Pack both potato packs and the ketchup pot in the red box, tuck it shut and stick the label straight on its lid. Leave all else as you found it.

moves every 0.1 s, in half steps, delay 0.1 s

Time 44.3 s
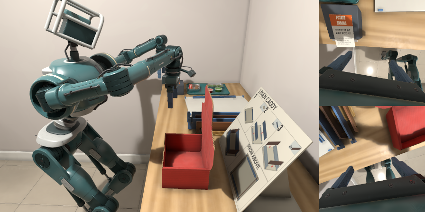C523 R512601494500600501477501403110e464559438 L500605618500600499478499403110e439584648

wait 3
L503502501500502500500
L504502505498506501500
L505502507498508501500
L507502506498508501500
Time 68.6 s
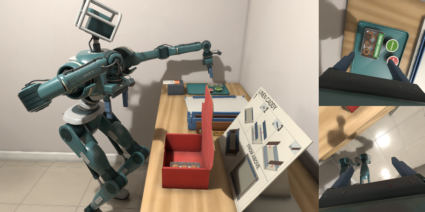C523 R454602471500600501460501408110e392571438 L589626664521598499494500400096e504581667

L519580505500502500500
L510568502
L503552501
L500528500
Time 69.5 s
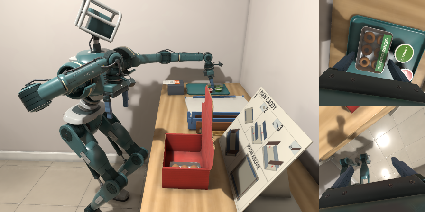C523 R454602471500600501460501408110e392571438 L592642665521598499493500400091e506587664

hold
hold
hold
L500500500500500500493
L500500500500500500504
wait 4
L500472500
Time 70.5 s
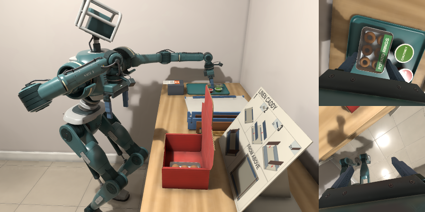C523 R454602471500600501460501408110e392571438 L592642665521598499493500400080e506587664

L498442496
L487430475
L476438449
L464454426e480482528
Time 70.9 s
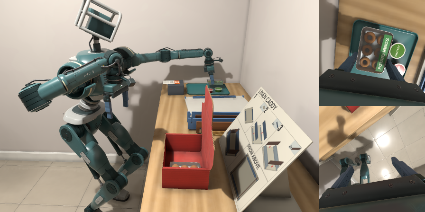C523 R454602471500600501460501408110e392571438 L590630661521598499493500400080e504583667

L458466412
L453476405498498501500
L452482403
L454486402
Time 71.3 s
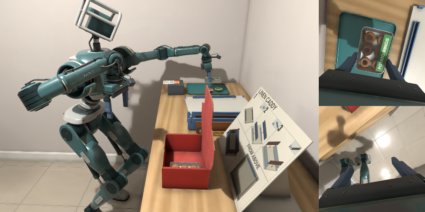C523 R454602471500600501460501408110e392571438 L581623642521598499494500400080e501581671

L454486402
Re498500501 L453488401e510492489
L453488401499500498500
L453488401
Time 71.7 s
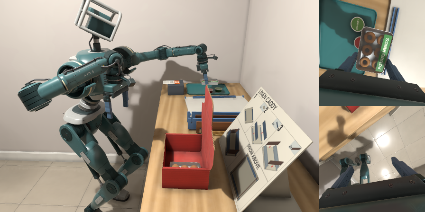C523 R454602471500600501460501408110e392571438 L570620622521598499494500400080e503580668

L453488401
L452490403
L452490403
L452492403e529488451
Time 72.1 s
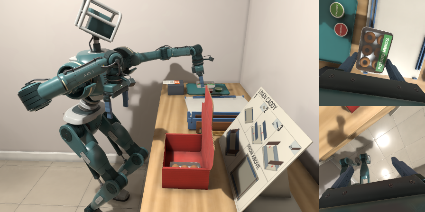C523 R454602471500600501460501408110e392571438 L560618601521598499494500400080e508580660

L453492401
L453492401
L453492401
L452492403497500499500
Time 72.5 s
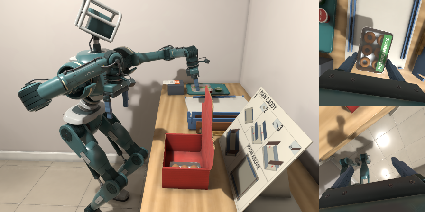C523 R454602471500600501460501408110e392571438 L549616580521598499494501400080e515578647

L452492403e521488428
L452492403e518484420
L453492401
L454494402
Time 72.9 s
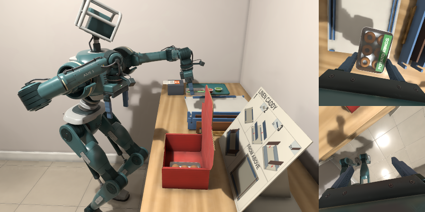C523 R454602471500600501460501408110e392571438 L539615559521598499494500400080e519576629

L452492403499500498500
L452494403
L451494401e491488404
L452494403e484484402
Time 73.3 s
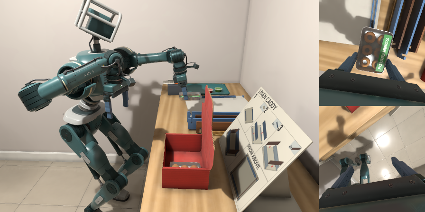C523 R454601471500600501460501408110e392571438 L528613538521598499495500400080e518574609

L452494403e478488407
L452496403e470490404
L454496404
L461498419499500498500
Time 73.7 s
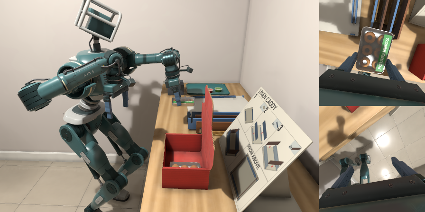C523 R454602471500600501460501408110e392571438 L518612517520598499494501400080e512571588

L469502437
L483502466
hold
L500500500
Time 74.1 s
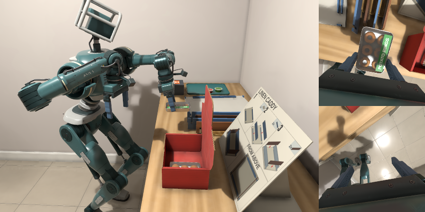C523 R454602471500600501460501408110e392571438 L512613506521598499495501400080e507571580

hold
hold
B501498500
B502494500
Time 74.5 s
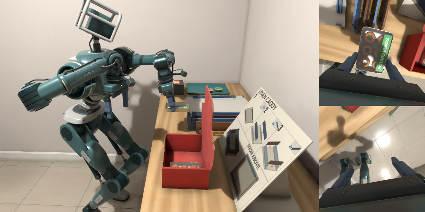C523 R454601471500600501460501408110e392571438 L512613506521598499495500400080e507571580

B504489500
B506485500
B507481500
B508478500
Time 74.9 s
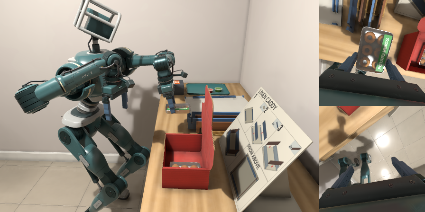C523 R454602465500600501460501408110e392571431 L512613499521598499495500400080e507571573

B510474500
B511471500
B512468500
B512466500
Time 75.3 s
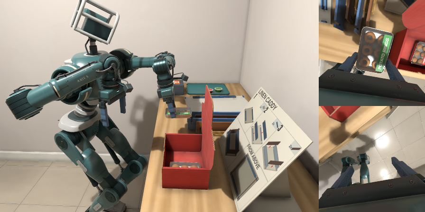C523 R454602452500600501460501408110e391571418 L511613486521598499495500400080e506571560

B513464500
B514463500
B515462501
B515462501
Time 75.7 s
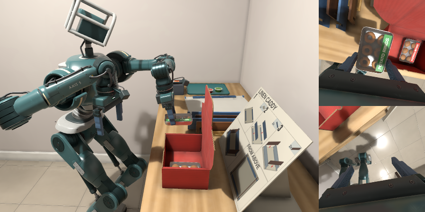C523 R453602435500600501460501408110e390571401 L511613469521598499495500400080e506571543

B514462500
B514462500
B513463500
B513465500
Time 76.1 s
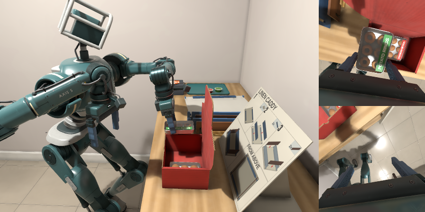C523 R452602417500600501460501408110e390571384 L510613452521598499495500400080e505571526

B512467500
B512469500
B511472500
B509475500
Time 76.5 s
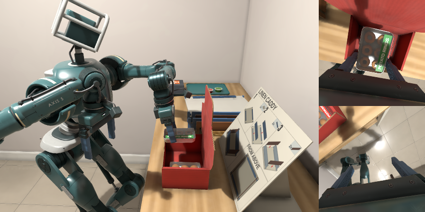C523 R452602403500600501460501408110e389571370 L509613438521598499495500400080e504571512

B508479500
B506483500
B505486500
B503490500
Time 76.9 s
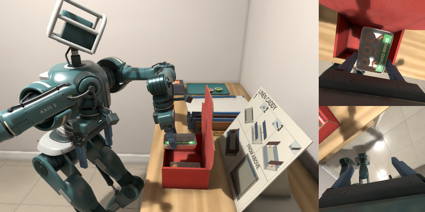C523 R451602394500600501460501408110e389571361 L509613429521598499495500400080e504571503

hold
hold
hold
L512522497
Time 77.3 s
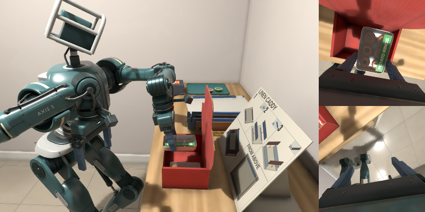C523 R451601394500600501460501408110e388571360 L509613428521598499495500400080e504571502

L521548493
L524568496
L521576498
L513570501
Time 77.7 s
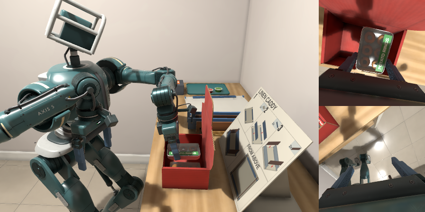C523 R451602393500600501460501408110e388571360 L513626427521598499495500400080e504578502

L506556499
L502540499
L500528500
L500516500
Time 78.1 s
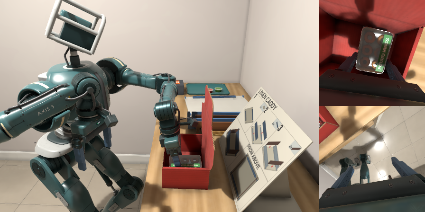C523 R451602393500600501460501408110e388571360 L514635427521598499495500400080e505584502

L500506500498500501513
hold
L500500500500500500500
hold
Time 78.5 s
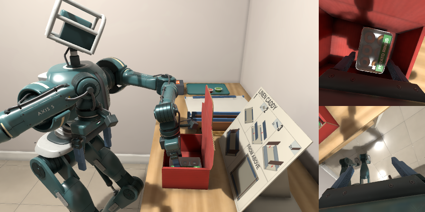C523 R451602393500600501460501408110e388571360 L514636427520598499495500400093e505584503

hold
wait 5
L496462500e501474497
L491424499e498454496
L487400499e495444493
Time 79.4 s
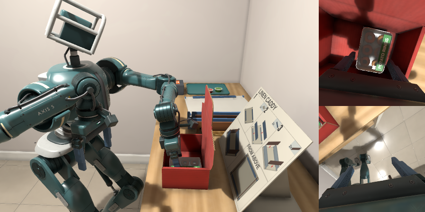C523 R451601393500600501460501408110e388570360 L514631427521598499495500400093e505579502

L486400508
L488420542503506501500
L490450583505516502482e533474573
L497478606508530503500e540472603
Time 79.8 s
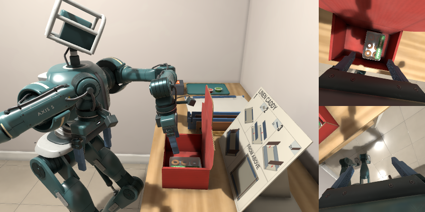C523 R451602393500600501460501408110e388571360 L511612433521598499491501400093e508571510

L504490611509542505500e536480609
L511498613511550506500e530498609
L517502615514554507500e521508611
L525504613514554507500
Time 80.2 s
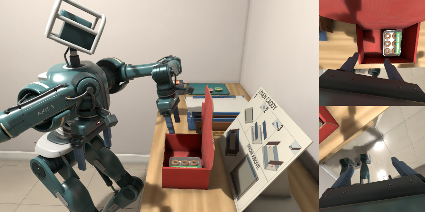C523 R451602393500600501460501408110e388571360 L512609457518598498460506408075e514569533

L532504610512554508500
L538508608512554508500
L541510606511554506500
L547508604509554507500
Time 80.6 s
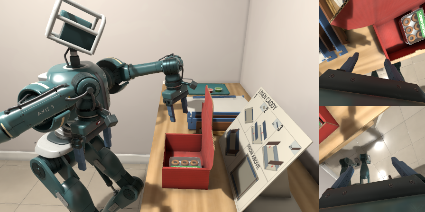C523 R451602393500600501460501408110e388571360 L519610480514599499427509432075e514573556

L552508600509554507500
L557510597509554505500
L561510596507554506500e473510573
L564510592507556506500e472504562
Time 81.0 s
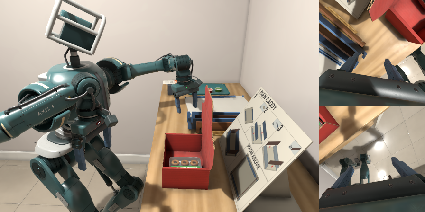C523 R451602393500600501460501408110e388571360 L531612501510599499406509466075e509576574

L567512589507556506500
L570512587507554506500
L572512587506554504500
L573514584504556505500
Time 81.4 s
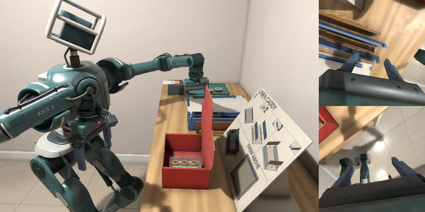C523 R451602393500600501460501408110e388571360 L546614520506600499400506506075e504578583

L576514581504556505500
L579512577504556505500
L581514576504554505500
L582516574502550506500
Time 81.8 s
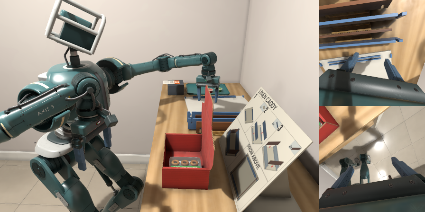C523 R451602393500600501460501408110e388571360 L563617537502600499411502546075e505579582

L582516569502542504500e524490459
L573516558503528501500
L558512543502514499500
L533508521502506499500
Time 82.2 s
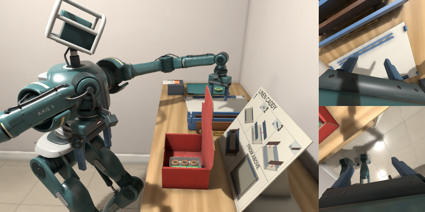C523 R451602393500600501460501408110e388571360 L579621551499600499426500567075e509578573

L513502505
hold
hold
hold
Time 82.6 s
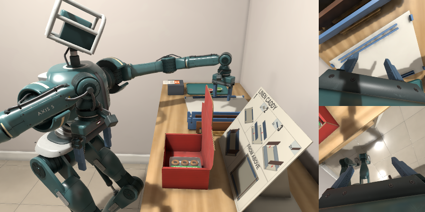C523 R451602393500600501460501408110e388571360 L581622553500600500427500568075e510578572

hold
hold
B500504502
B499509504
B499515507
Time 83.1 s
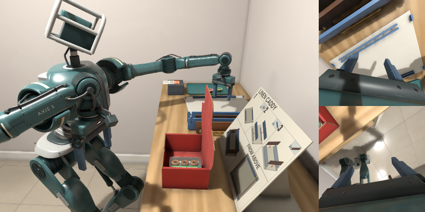C523 R452602394500600501461501408110e390571362 L582621554500600500427500568075e510578574

B498520509
B498524511
B497528512
B497531514
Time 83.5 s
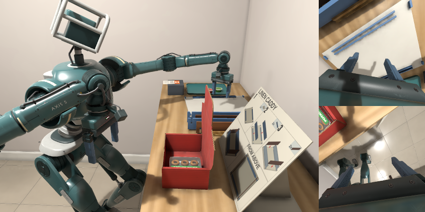C523 R457602404500600501463501407110e397571371 L583622568500600500425500566075e511578587

B497534515
B497535516
B496537516
B496537516
